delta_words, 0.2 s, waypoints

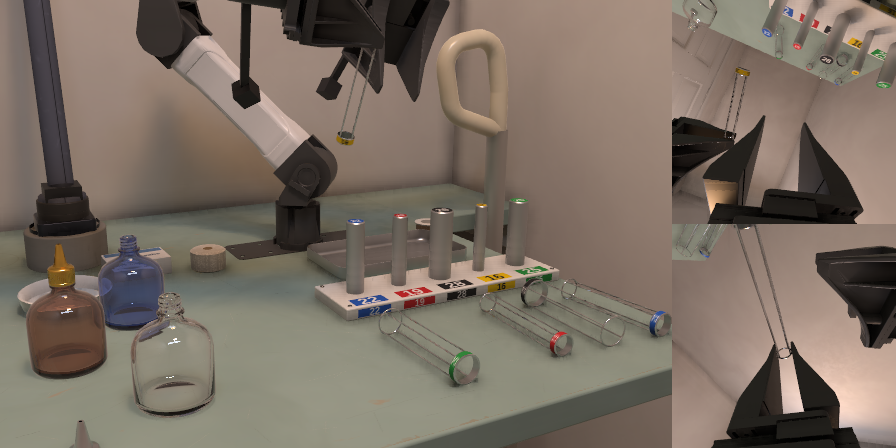R 35 5 741, 98 14 16, -11 -35 93, 18. L 68 62 838, 25 50 -83, 89 22 41, 46. Camera 290, 0 26 97, 100 0 0

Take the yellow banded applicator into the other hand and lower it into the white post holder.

R right 28 down 11 away 23 tipnear 5 tipright 5 close 2 L right 32 down 8 away 24 tipaway 4 ccw 6 tipright 1
